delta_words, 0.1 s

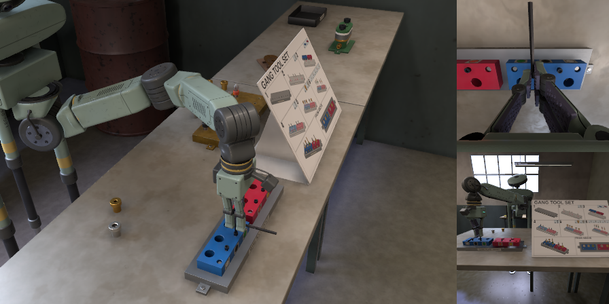R 11 675 727, 0 100 0, -42 0 -91, 4. Base. Camera 767, -1 56 83, 100 1 0

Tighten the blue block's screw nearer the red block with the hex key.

R down 3 near 2 cw 30 close 4 B500500500
